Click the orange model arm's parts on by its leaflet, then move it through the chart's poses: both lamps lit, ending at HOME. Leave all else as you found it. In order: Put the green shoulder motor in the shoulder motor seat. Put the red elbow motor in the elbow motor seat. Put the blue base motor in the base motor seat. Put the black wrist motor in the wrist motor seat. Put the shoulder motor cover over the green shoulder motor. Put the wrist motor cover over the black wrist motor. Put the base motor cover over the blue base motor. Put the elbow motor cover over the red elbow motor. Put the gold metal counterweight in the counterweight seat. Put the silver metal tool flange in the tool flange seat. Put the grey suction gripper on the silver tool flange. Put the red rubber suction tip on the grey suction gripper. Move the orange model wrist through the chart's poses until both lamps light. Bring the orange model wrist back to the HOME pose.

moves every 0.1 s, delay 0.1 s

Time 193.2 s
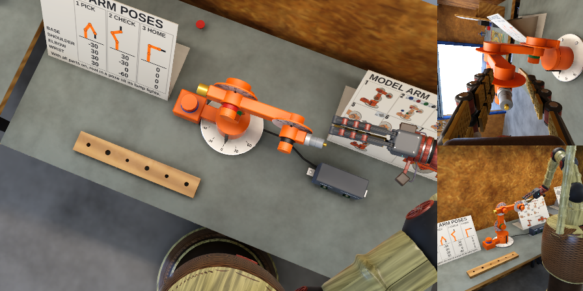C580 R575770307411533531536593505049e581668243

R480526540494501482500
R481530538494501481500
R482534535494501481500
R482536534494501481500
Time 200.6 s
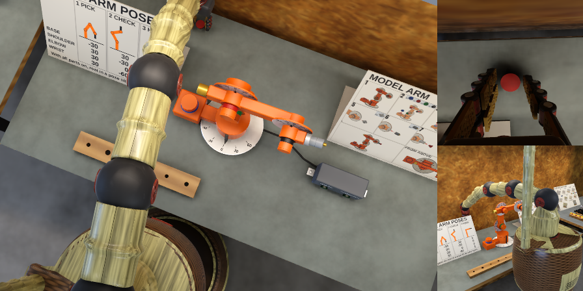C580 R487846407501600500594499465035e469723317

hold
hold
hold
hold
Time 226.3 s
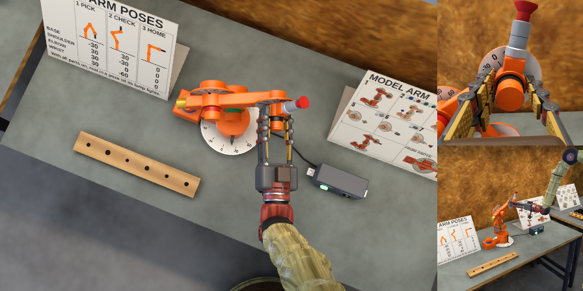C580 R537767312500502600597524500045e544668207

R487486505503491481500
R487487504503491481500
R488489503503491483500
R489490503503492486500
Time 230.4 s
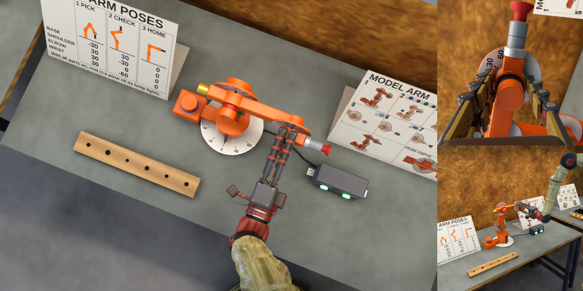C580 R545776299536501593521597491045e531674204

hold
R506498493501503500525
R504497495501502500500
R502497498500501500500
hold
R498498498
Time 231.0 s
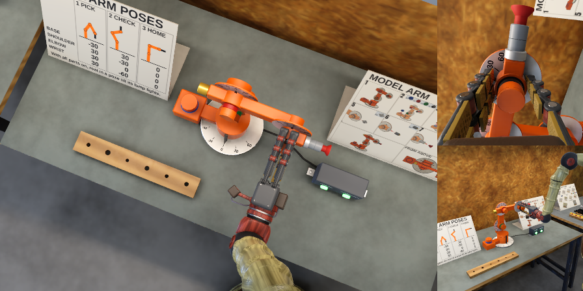C580 R546775298537501593521597491050e531674204

R494501492
R491500483500500500500
R489499471
R487496463
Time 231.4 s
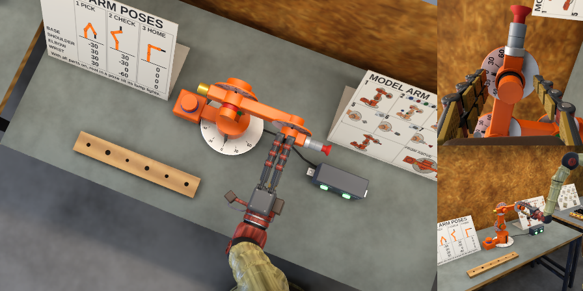C580 R543775294537501593521597491070e529674203

R486490458
R486483459
R488478465
R490476472
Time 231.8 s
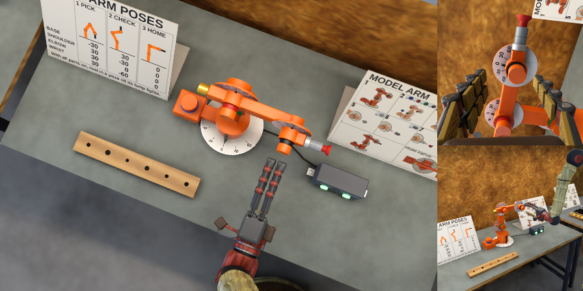C580 R537771277537501593521597491070e523669195

R493478480
R495484485
R498491492
hold
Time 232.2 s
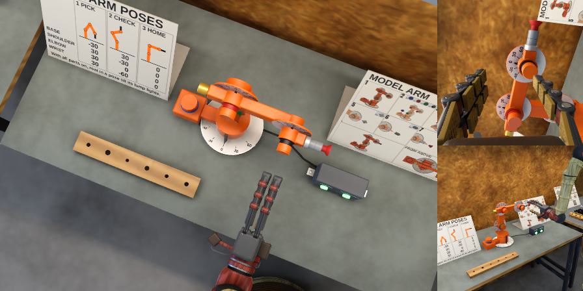C580 R534764270537501593521597490070e521662187

hold
hold
hold
hold
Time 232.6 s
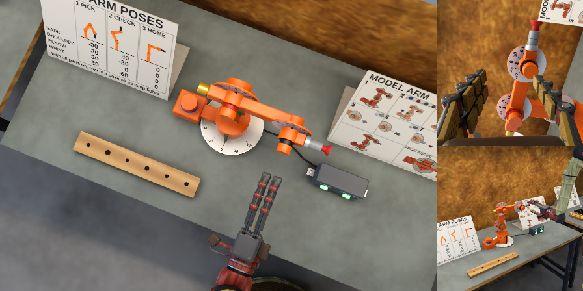C580 R533764270537501593521597491070e520661186

hold
hold
hold
hold
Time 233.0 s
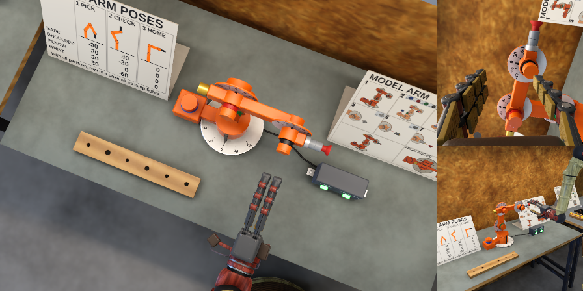C580 R533764270537501593521597491070e520661186

hold
hold
hold
hold
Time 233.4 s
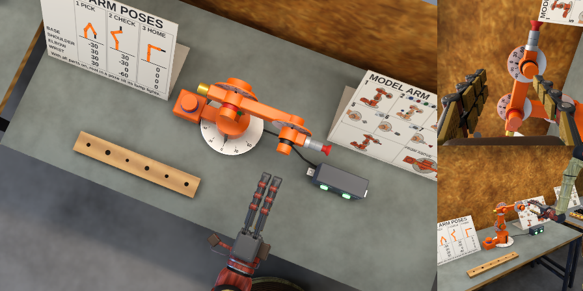C580 R533764270537501593521597491070e520661186

done
